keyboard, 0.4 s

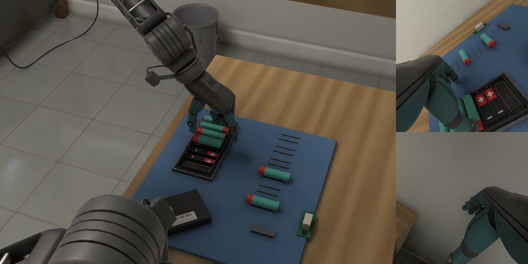R 35 521 211, 0 100 0, 93 0 -36, 96, tips 15 -12 123, 21 106 124, 4 106 125, -13 107 122. L 27 772 882, 0 100 0, -93 0 37, 53, tips 15 0 124, 15 -93 125, 6 -43 74, -10 -40 66. Camera 830, -1 66 75, 100 1 0

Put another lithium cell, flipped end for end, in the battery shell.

L> d67 r5 s45 x1
